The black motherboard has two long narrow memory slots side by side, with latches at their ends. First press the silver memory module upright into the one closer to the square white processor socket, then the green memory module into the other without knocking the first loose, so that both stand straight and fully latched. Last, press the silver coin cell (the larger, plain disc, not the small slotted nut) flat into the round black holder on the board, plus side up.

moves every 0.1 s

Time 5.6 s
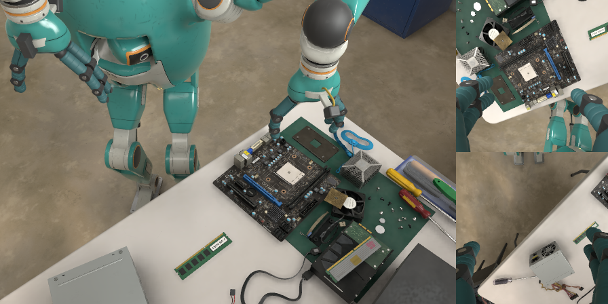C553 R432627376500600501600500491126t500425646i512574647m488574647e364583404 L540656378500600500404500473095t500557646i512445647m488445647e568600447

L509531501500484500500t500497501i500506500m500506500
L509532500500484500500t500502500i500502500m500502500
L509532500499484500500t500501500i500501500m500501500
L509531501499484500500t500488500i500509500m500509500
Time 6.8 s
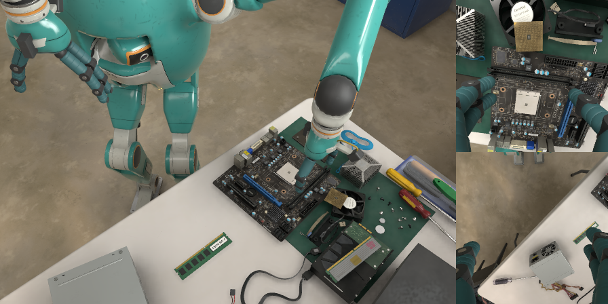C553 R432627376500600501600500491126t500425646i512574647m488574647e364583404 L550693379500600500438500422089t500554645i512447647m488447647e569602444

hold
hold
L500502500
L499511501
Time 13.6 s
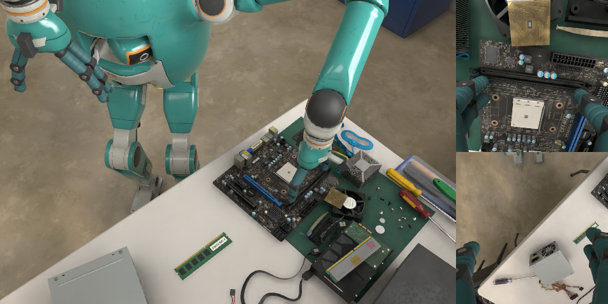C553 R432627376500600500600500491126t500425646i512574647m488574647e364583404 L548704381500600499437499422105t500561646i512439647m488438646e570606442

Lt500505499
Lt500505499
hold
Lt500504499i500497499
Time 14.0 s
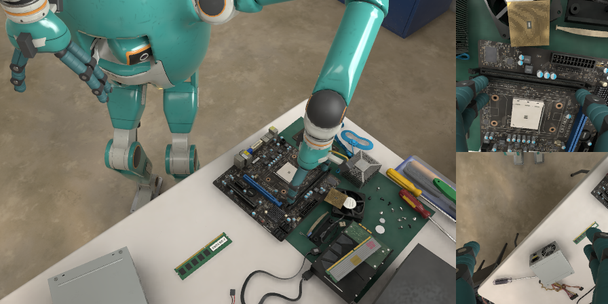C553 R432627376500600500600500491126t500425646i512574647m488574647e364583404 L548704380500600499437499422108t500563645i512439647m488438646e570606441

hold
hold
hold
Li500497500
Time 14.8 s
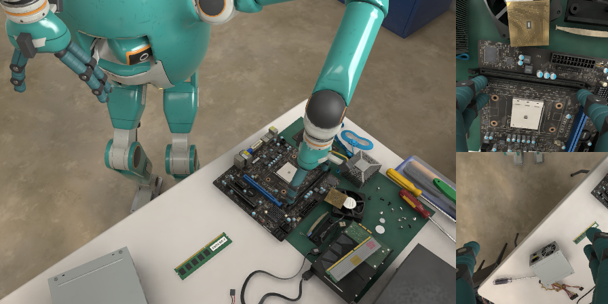C553 R432627376500600501600500491126t500425646i512574647m488574647e364583404 L548704380500600499437499422109t500564645i512438647m488438646e570606441

Li500497499
hold
Lt500495500i500503499m500506500
Li500504499
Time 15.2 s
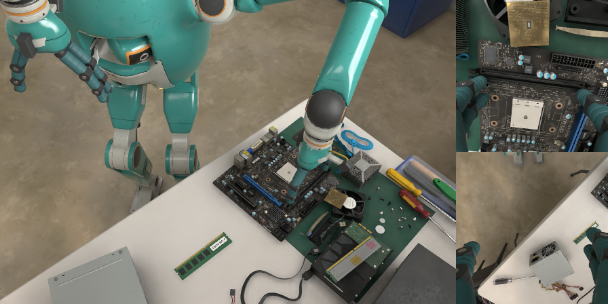C553 R432627376500600501600500491126t500425646i512574647m488574647e364583404 L548704380500600499437499422109t500564645i512438647m488439646e570606441

Lt500495500i500505500m500506500
Lt500497500i500506500m500504500
Lt500498500
Lt500498500
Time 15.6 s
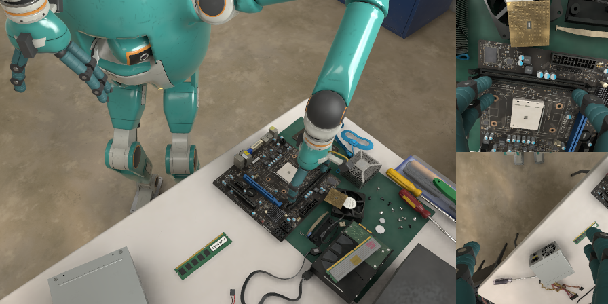C553 R432627376500600501600500491126t500425646i512574647m488574647e364583404 L548704380500600499437499422097t500558645i512444646m488445646e570606441

Lt500497500
Lt500493501i500508501m500507501
Lt500499500i500501500m500501500
L500499500t500499500
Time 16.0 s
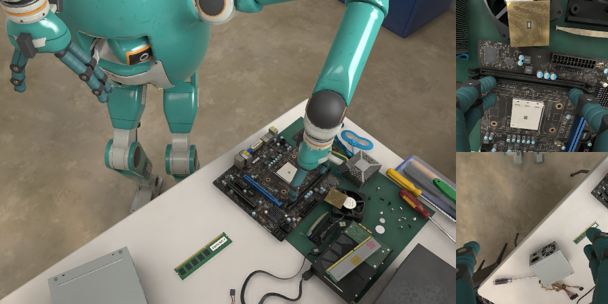C553 R432627376500600501600500491126t500425646i512574647m488574647e364583404 L548704380500600499437499422088t500554646i512449647m488449647e570606441

L500498500t500501500i500497500m500497500
L500495500
L500490500
L500483500
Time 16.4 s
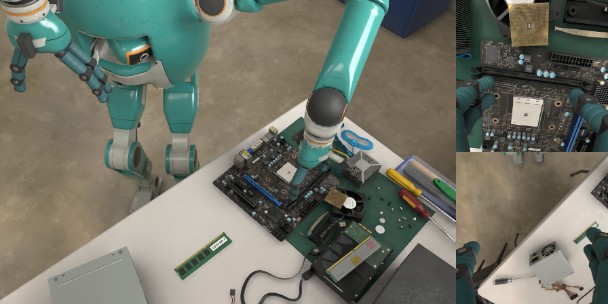C553 R432627376500600501600500491126t500425646i512574647m488574647e364583404 L548702380500600499437499422092t500555646i512446647m488446647e569605442

L500482500
L500490500
hold
hold
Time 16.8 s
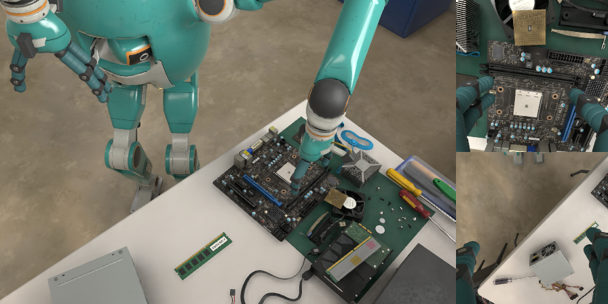C553 R432627376500600501600500491126t500425646i512574647m488574647e364583404 L548697380500600499437499422092t500555646i512446647m488446647e568602444

hold
Lt500501500
Lt500505501i500495501m500495501
L500500500t500512501i500488501m500488501
Lt500515500i500487501m500488501
Lt500513499i500487499m500487499
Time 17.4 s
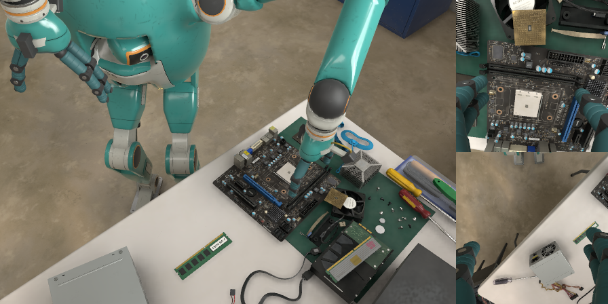C553 R432627376500600501600500491126t500425646i512574647m488574647e364583404 L548697380500600499437499422113t500566647i512435648m488435648e569602444

Lt500508499i500491499m500491499
Lt500505499m500494499
hold
hold
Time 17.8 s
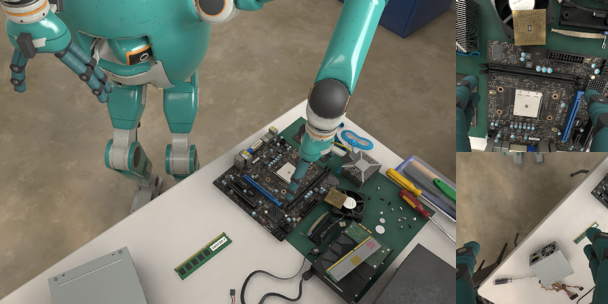C553 R432627376500600501600500491126t500425646i512574647m488574647e364583404 L548697380500600499437499422126t500575645i512426647m488426646e569602444

R501505482493499497500t500506500i500494500m500494500 L501496497501499500500t500492500i500507500m500507500
R502510464485499494500t500512500i500488500m500488500 L502491495501497500500t500487500i500512500m500512500
R502511457483498493500t500511500i500489500m500489500 L503491493500495500500t500488500i500511500m500512500
R502509457482498493500t500509499i500490499m500490499e490507498 L503492492500493500500t500491500i500511500m500511500
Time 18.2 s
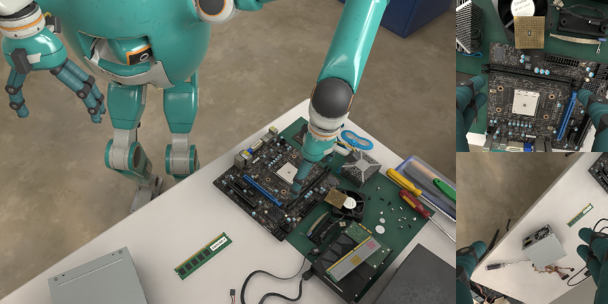C553 R433631364507598484599492494110t500435646i512563647m488563647e361586403 L549694379500600500441500419109t500563646i512437647m488437647e569603443

R502506459482497494500t500507500i500489500m500489500e491505499 L503493491500493500500t500494500i500511500m500511500
R502505460482496495500t500506500i500489500m500489500e491507498 L504494491500493500500t500495500i500511500m500512500
R501503461482496495500t500506500i500488500m500488500e490508498 L504496491500492500500t500495500i500511500m500511500
R500501463482496495500t500507500i500489500m500489500e489508499 L503496491500493500500t500493500i500511498m500512497
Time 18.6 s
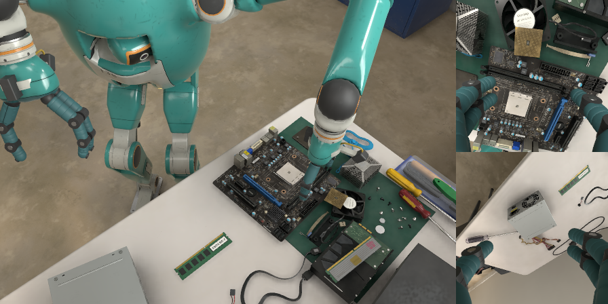C553 R434633345516590460599483502090t500443646i512551647m488551647e358589402 L550692375499600500450500413090t500556646i512449647m488450647e569605442

R500498466482495496500t500507500i500489500m500489500 L504496491500493500500t500493500i500511494m500512492
R500497468482494496500t500508500i500488500m500488500 L504497491500493500500t500492500i500512488m500512487
R500496469481494497500t500508500i500488500m500488500 L504497491500493500500t500491498i500512486m500511487
R500495472482494498500t500509500i500488500m500488500 L504496491500492500500t500491494i500506491m500504493
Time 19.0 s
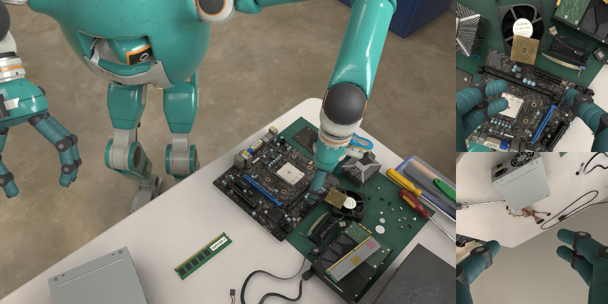C553 R434631330525575439597480516067t500452646i512537647m488537647e353593401 L552690371499600500460500408064t500547646i512466636m488466635e570608440

R499493475482494498500t500509500i500488500m500488500 L504497491500492500500t500491491i500503495m500504496
R499492477482493499500t500509500i500488500m500488500 L504498491500493500500t500490488i500502498
R500492480482493500500t500512500i500494500m500494500e491506501 L504498491500493500500t500489492i500501499m500501499
R500491482483493500500t500512500i500494500m500494500e492505501 L504499491500493499500t500490499i500507497m500506497
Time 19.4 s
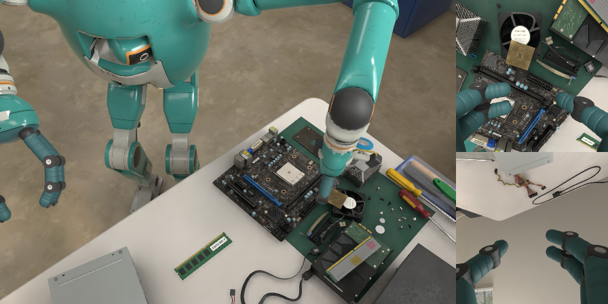C553 R434628320533556424594485530043t500463646i512524647m488524647e350596401 L554689367499600500471500404047t500534634i512469631m488470631e571612438

R500490485483493500500t500512500 L504499491500493499500t500502501i500501500m500500499
R500492487483492501500t500503499i500496499m500496499 L504499491500493500500t500501496
R501492490483492502500t500511496i500490497m500490497 L504499491499493500500t500501495m500498501
R501491492483492503500t500503499i500499499m500499499 L504499491500493500500t500496498i500504499m500504500
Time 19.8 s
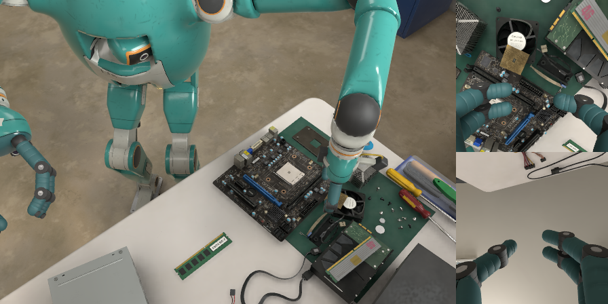C553 R435623314542537417590496543028t500474645i512519646m488519646e346601401 L556689363500600500481500402044t500532631i512471631m488470630e571616435

R501491495483492503500t500510498i500495499m500495499 L504499491500492500500t500501500i500499500m500500501
R501493497484491504500t500499502i500505502m500505502 L504500491500492500500t500499499i500501499m500502500
R502494499484491504500t500501500i500500501m500500501 L504500491500493500500t500501498i500497500m500498500
R502495501484491505500t500498502i500504501m500504501 L504500491500493500500t500500499m500498500
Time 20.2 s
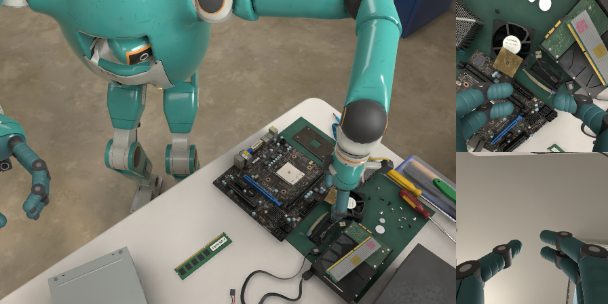C553 R436619312551519416583513554022t500479645i512518646m488518646e342607400 L558688359500600500492500400042t500531630i512472630m488472630e571620432

R503496504484491505500t500499501 L503500490500493500500
R503497506485492506500 L503500491500493500500
R502499507485492506500 L504500491500493500500
R503500509485491507500 L505500491500493500500
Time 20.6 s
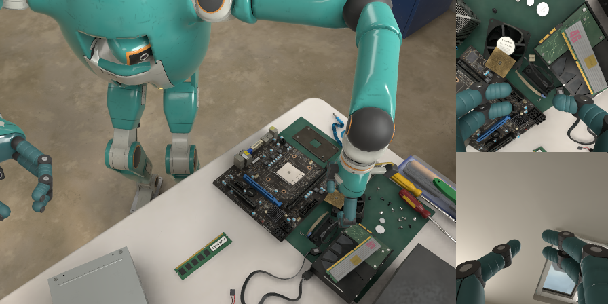C553 R437618315561505421574533559025t500478646i512520647m488520647e338614400 L559688355499600500503500400044t500531630i512470630m488470630e571624429

R503503511485491508500 L504500491500493500500
R504504512485491508500 L504500491500492499500
R503507513486491508500 L503501491500492499500
R503508514487491508500 L504501491500493500500
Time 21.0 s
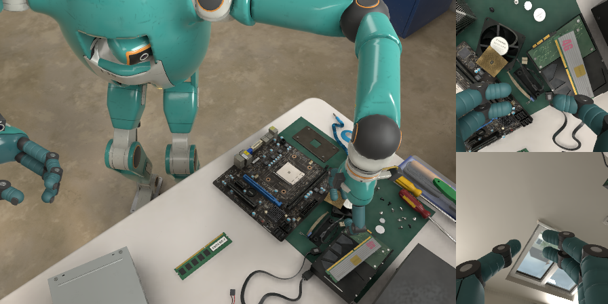C553 R439619320571496430560555558026t500478646i512521647m488521647e334622401 L561689351500600500515500401044t500531630i512470630m488470630e570628425

R503510515487491509500 L504501491500493500500
R503512516487490510500 L504501491499493500500
R502514516487491510500 L503502491500493500500
R501516517487491510500 L504502491500493500500
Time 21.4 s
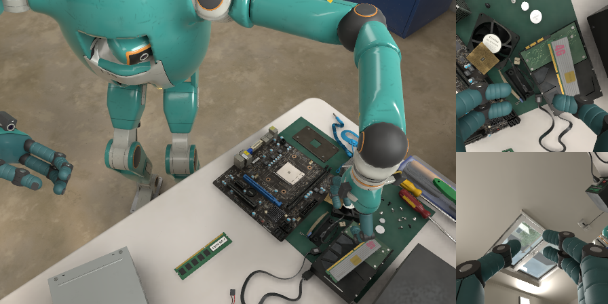C553 R440624328581495441543573553026t500478646i512521647m488521647e330628403 L563689347500600500525500403044t500531630i512470630m488470630e568631422

R501518517488491511500 L504503491500493500500
R501519517488491511500 L504502491500492500500
R500521518488491512500 L504503491500492500500
R499523518489491512500 L504503491500493500500
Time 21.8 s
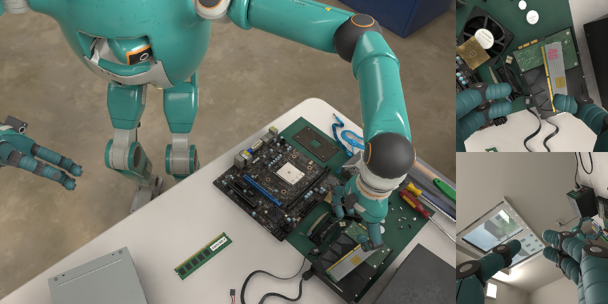C553 R440633336588499453523588542026t500478646i512521647m488521647e327634405 L564690343499600500536501407044t500531630i512470630m488470630e566633418

R498525517489492512500 L504503491500493500500
R496527517490492513500 L504503491500493499500
R495527517490491513500 L503503490500493499500
R494529516490491513500 L504503490500493500500
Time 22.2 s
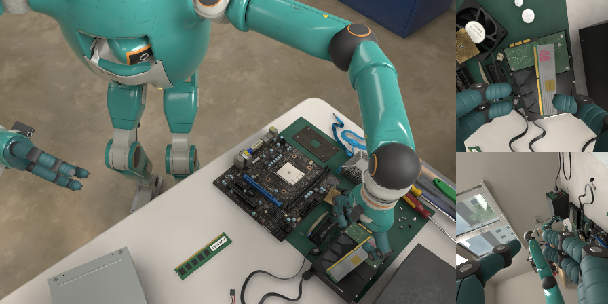C553 R439645344593510464501596529026t500478646i512521647m488521647e324637408 L566691339500600501546500411044t500531630i512470630m488470630e564636413

R493530515490492514500 L504503491500493500500
R492531515491493515500 L505503491499492500500
R491531515491492514500 L504503491499492500500
R491530514492493513500 L503503492500493500500
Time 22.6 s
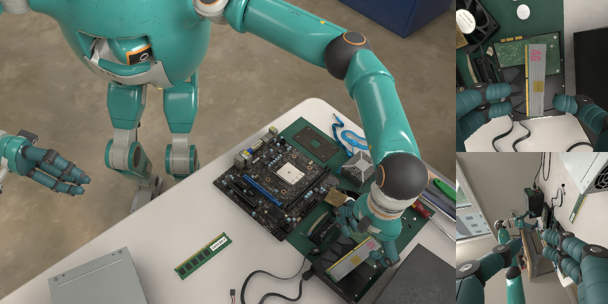C553 R436659351593525473478597513026t500478646i512521647m488521647e321637411 L568693335499600500556500417044t500531630i512470630m488470630e561638409

R494519508495496508500 L502502494
R498505503498498503500 L501501498
hold
hold
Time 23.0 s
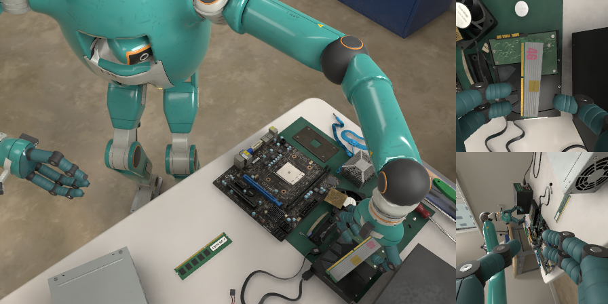C553 R434663353592530475470595507026t500478646i512521647m488521647e320637411 L568693334500600500559500419044t500531630i512470630m488470630e560638408

L499510500
L498520499
L497524499
L498521499
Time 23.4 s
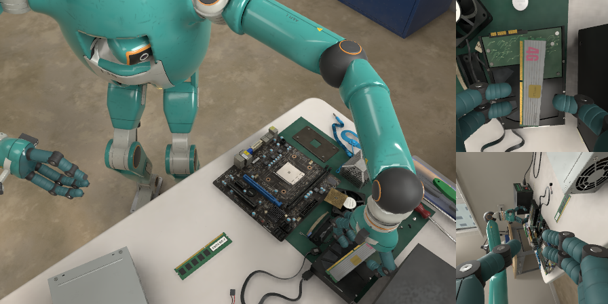C553 R434663353592531475470595508026t500478646i512521647m488521647e320636411 L568700333500600500559500419044t500531630i512470630m488470630e559641408

L499514500
hold
hold
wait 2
L500501500
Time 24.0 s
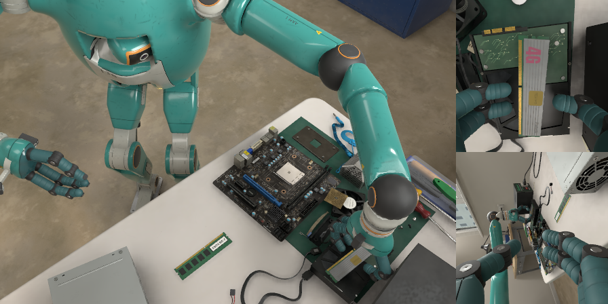C553 R434663353592530475470595508026t500478646i512521647m488521647e320636411 L567704333500600500558500419044t500531630i512470630m488470630e559643408

L500503500
L499505500
L500505500
L500504500
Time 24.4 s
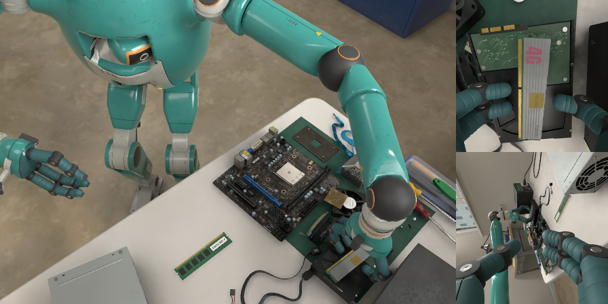C553 R434663353592530475470595508026t500478646i512521647m488521647e320636411 L567705333500600500558500419044t500531630i512470630m488470630e559643408

L500500500
Li500500501
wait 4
Lt500496500i500503500m500502500
Lt500494500i500505500m500505500
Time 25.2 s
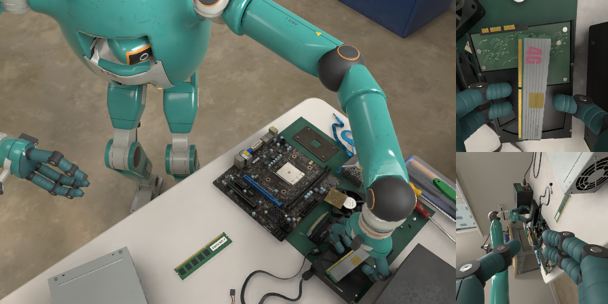C553 R434663353592530475470595508026t500478646i512521647m488521647e320636411 L567705333500600500558500419042t500530630i512471631m488471630e559643408

Li500505500
Lt500496500i500505500m500505500
Li500505500m500505500
Lt500498500i500505500m500505500
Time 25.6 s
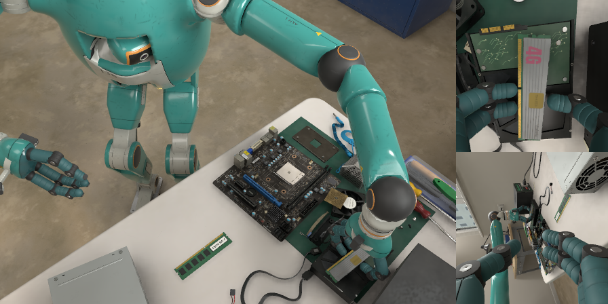C553 R434663353592530475470595508026t500478646i512521647m488521647e320636411 L567705333500600500558500419031t500525630i512477630m488477630e559643408

L500501500t500498500i500505500m500505500
Lt500497500i500505500m500505500
Lt500497500i500505500m500505500
L500502500t500500499i500501500m500501500
Lt500499498i500501499m500501499
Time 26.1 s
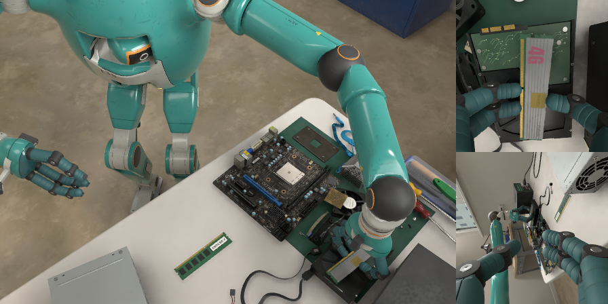C553 R434663353592530475471595508026t500478646i512521647m488521647e320636411 L567705333500600500558500419026t500524630i512481631m488481631e559643408

hold
Lt500498499
hold
hold
L501496500
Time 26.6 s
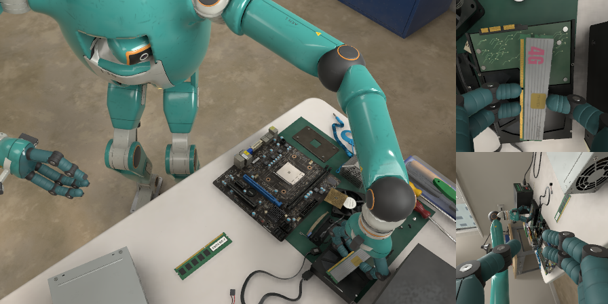C553 R434663353592530475470595508026t500478646i512521647m488521647e320636411 L567705333500600500558500419026t500524629i512481630m488481630e559643408

L501491500
R501500500 L500487500t500497500i500502500m500502500
R501500500 L498484500
L490483502i500503500m500503500
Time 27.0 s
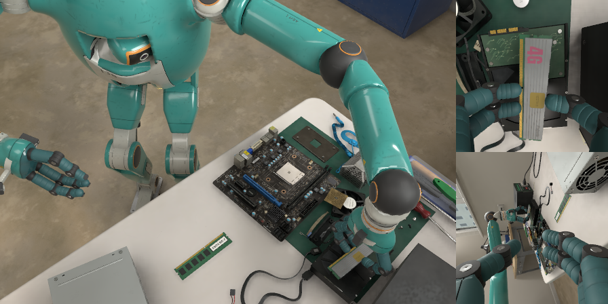C553 R434663353592530475470595508026t500478646i512521647m488521647e320636411 L567699333500600500559500419025t500523629i512481631m488481631e559641408

L481484504501500501500i500503499m500503499
R501500500 L470485507501500502500m500503499
L460487509501500503500t500497499i500503499m500503499
R501501500 L455488511501500503500
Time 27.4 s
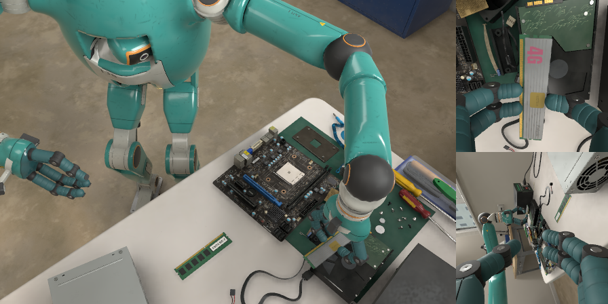C553 R434663353592530475470595508026t500478646i512521647m488521647e321636411 L552693337497600501559503419024t500523629i512482631m488482631e561639410

L453488511501499503500
L451488511501499504500
R500500499 L451488511502500504500
R501500499 L452488511502500504500
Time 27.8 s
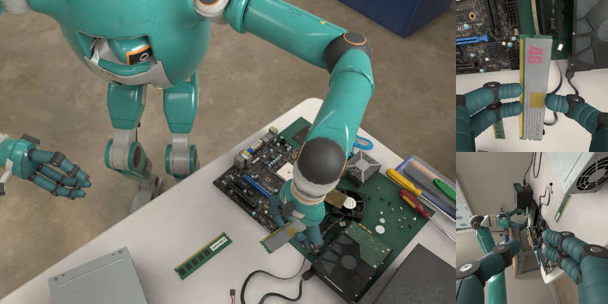C553 R435664353592530475470595508026t500478646i512521647m488521647e321637411 L531688341492600502559507420024t500523630i512482631m488482631e561638410

L452488510501500504500
L452488511501499503500
R500500500 L452488511501499503500
L452489510501500504500
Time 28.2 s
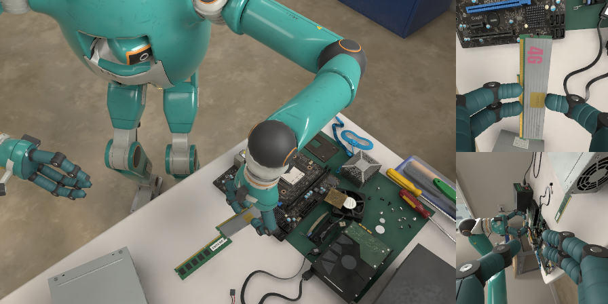C553 R435664353592530475470595508026t500478646i512521647m488521647e321637411 L509683346487599503559510420024t500523630i512482631m488482631e558639406

R501500500 L452489510502500504500
L452488511502499504500
R501501500 L452488511501499503500
L452489511501500503500
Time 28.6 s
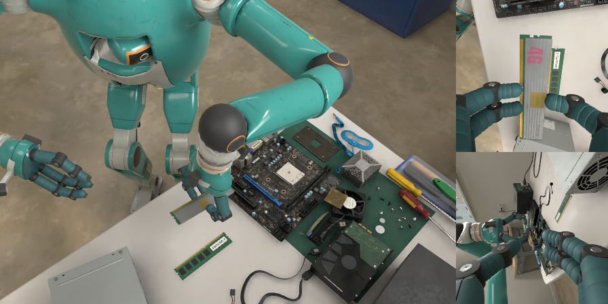C553 R435664353592530475471595508026t500478646i512521647m488521647e321637410 L488677351483598505560514421024t500523630i512482631m488482631e551641399

L452489510501500504500
R500500499 L452488510501500504500
L452488511501500503500
R501500500 L452489511501499503500
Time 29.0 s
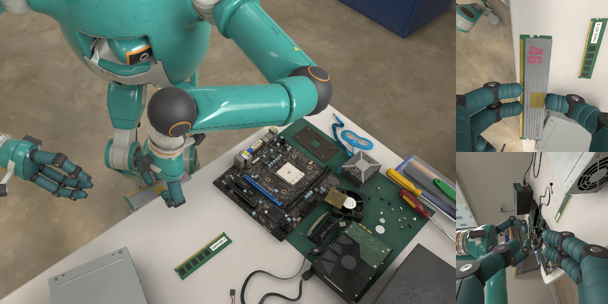C553 R436664352592530475470595508026t500478646i512521647m488521647e321637410 L466672355478597506559518421024t500523630i512482631m488482631e540642390

L455489509501499504500
L472493506
hold
L500500500
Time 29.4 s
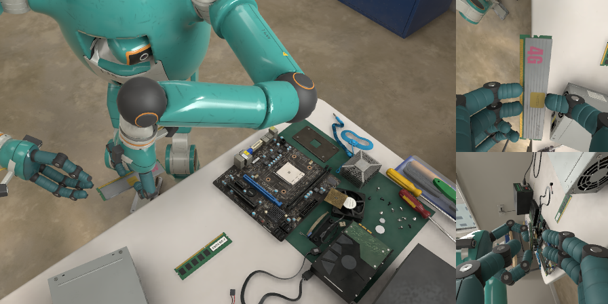C553 R436664352592530475470595508026t500478646i512521647m488521647e322637410 L456670358475597507559521422024t500523630i512482631m488482631e532642386

Lm500503498
hold
L500500500
R504501499
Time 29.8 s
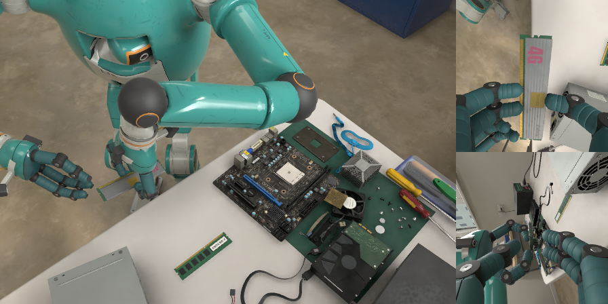C553 R436664352592530475470595508026t500478646i512521647m488521647e322637410 L456670357475597507559521422024t500523630i512482631m488482630e532642386

R512503498499499499500
R516504498
R517505497
R516504497
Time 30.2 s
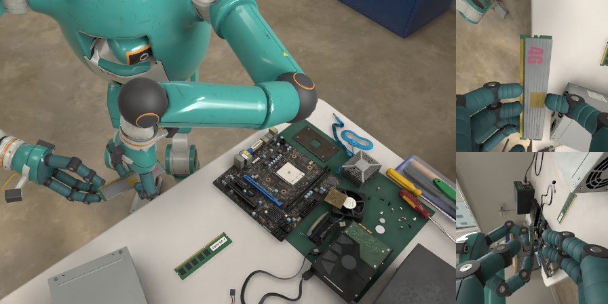C553 R443666351593529476471596506026t500478646i512521647m488521647e326638406 L456670357475597507559521422024t500523630i512482631m488482630e532642386

R514504497
R510503497
R505501498
hold
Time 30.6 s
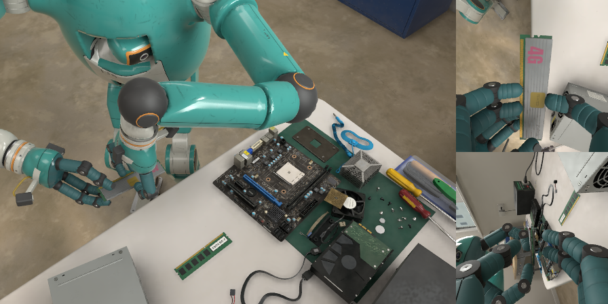C553 R446667350592529476471596506026t500478646i512521647m488521647e329638404 L456670357475597507559521422024t500523630i512482631m488482630e532642386

hold
Rt500504500i500496500m500496500
Rt500505500i500495500m500495500
Rt500505500i500495500m500495500
Rt500505500i500495500m500495500
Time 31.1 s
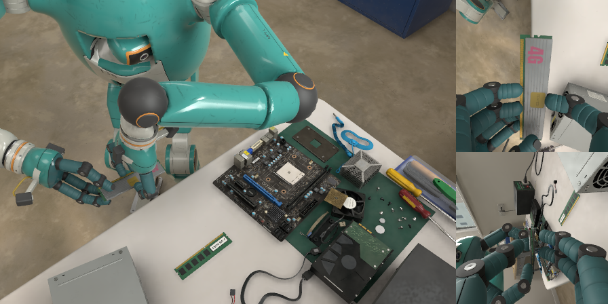C553 R446667350592529476471596506016t500483646i512516647m488516647e329638404 L456670357475597507559521422023t500523630i512482631m488482630e532642386

Rt500505500i500495500m500495500
Rt500505500i500495500m500495500
Rt500505500i500495500m500495500
Rt500505500i500495500m500495500
